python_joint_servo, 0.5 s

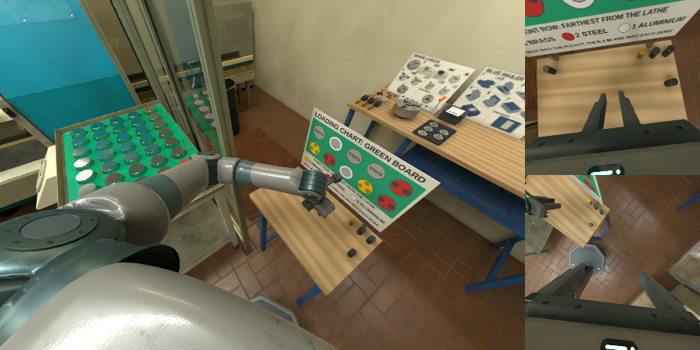R joints 130 75 -95 139 -57 104 -113, 333 -361 484, 0 0 -100, 0 -100 0, 128. L joints 54 22 -79 113 39 -87 56, 545 -12 115, 33 -18 -93, -48 -88 -1, 29. Torso joints 942. Base. Head 25 50. Camera 125 30 763, 58 27 -77, 42 -91 0
right.servo_j([2.278, 1.318, -1.662, 2.426, -1.000, 1.814, -1.969])
right.gripper.move(0.128)
left.servo_j([0.940, 0.376, -1.384, 1.979, 0.682, -1.521, 0.975])
left.gripper.move(0.029)
torso.move(0.942)
base.move(0.000, 0.000, 0.000)
head.move(0.437, 0.871)

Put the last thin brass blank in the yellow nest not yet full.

right.servo_j([2.279, 1.316, -1.661, 2.426, -0.997, 1.812, -1.967])
left.servo_j([1.000, 0.091, -1.412, 1.625, 0.713, -1.423, 0.850])
